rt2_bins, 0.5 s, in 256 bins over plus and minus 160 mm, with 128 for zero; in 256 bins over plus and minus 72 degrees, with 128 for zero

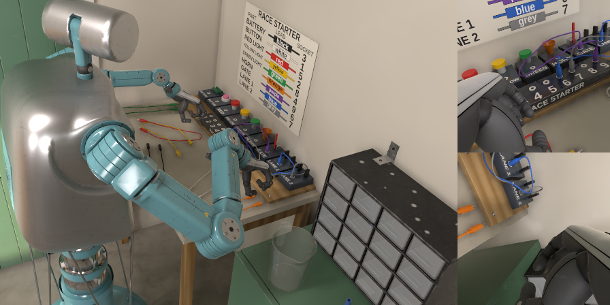R 501 -198 134, 7 -42 -91, 99 16 0, 12, tips 18 28 107, 17 66 108, 6 44 75. L 527 323 77, -2 -48 -88, -100 6 -1, 12, tips 18 -28 106, 17 -66 108, 6 -43 74. Base. Camera -137 -1006 994, 44 69 -58, 87 -48 9

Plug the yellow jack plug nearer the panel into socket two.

0 128 128 128 128 128 128 224 128 128 128 128 128 128 128 128 128 113 139 94 119 129 133 222 128 128 128 128 128 128 128 128 128 128 128 128
